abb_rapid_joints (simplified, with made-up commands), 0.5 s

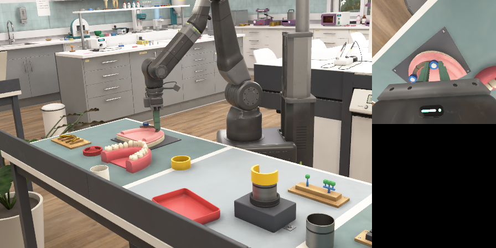R joints -24 23 110 0 46 -168, 408 80 61, 0 0 -100, -21 98 0, 22. Torso joints 433. Base. Camera 228 1702 515, 4 -96 -27, -100 -3 -5
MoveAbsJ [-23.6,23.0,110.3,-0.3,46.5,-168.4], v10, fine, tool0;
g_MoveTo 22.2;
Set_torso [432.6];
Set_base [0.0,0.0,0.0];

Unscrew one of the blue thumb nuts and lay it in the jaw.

MoveAbsJ [-23.7,23.0,110.4,-0.3,46.5,-165.8], v10, fine, tool0;
g_MoveTo 37.2;
Set_base [0.1,0.2,0.0];
